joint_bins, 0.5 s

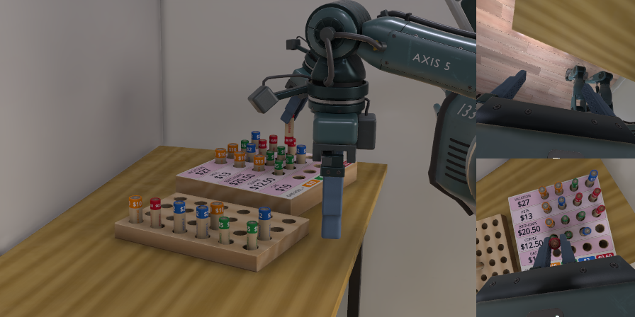R joints 116 82 -97 122 77 -92 -116, 428 -397 178, 44 -21 -87, -43 -90 0, 18. L joints 10 117 11 104 122 -102 18, 328 432 264, 0 0 -100, 0 -100 0, 110. Torso joints 260. Base. Camera 328 1312 583, 12 -95 -28, -99 -13 0

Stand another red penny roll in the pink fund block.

122 179 141 108 121 130 69 0 128 128 128 128 128 128 128 255 128 128 128 128
